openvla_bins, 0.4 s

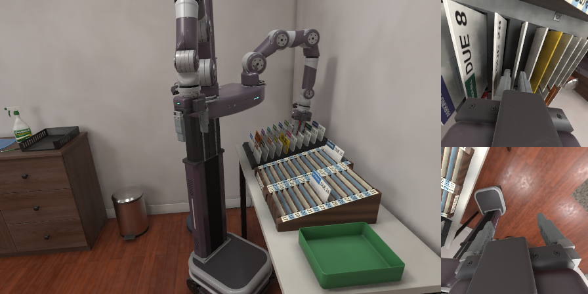R -89 -46 880, 5 93 37, -64 31 -70, 94. L 439 -86 1524, -13 92 36, -99 -10 -11, 20. Base. Camera 671, -5 -93 -37

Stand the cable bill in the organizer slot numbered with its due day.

128 128 128 128 128 128 255 127 130 129 128 128 128 54 128 128 128
